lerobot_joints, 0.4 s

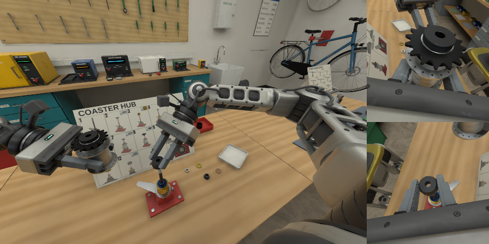R joints 87 57 -84 116 -48 65 -61, 338 -79 206, -28 71 -64, 93 36 0, 31. L joints 75 46 -73 97 -36 70 -73, 390 43 235, -37 -85 -37, -92 40 0, 48. Torso joints 429. Base. Camera 119 -40 471, 74 -38 -56, -45 -89 0
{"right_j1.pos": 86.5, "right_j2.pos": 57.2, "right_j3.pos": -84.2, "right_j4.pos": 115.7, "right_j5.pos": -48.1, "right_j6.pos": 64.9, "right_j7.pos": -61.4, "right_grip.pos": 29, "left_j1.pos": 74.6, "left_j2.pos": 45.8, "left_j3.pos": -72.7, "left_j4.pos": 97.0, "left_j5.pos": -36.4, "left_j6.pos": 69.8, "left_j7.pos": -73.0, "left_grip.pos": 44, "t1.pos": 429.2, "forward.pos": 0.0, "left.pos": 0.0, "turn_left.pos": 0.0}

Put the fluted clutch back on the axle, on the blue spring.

{"right_j1.pos": 83.7, "right_j2.pos": 57.3, "right_j3.pos": -85.3, "right_j4.pos": 115.8, "right_j5.pos": -50.1, "right_j6.pos": 63.1, "right_j7.pos": -63.2, "right_grip.pos": 16, "left_j1.pos": 74.7, "left_j2.pos": 45.9, "left_j3.pos": -72.6, "left_j4.pos": 97.0, "left_j5.pos": -36.3, "left_j6.pos": 69.8, "left_j7.pos": -73.0, "left_grip.pos": 35, "t1.pos": 429.4, "forward.pos": -0.2, "left.pos": 0.0, "turn_left.pos": 0.0}
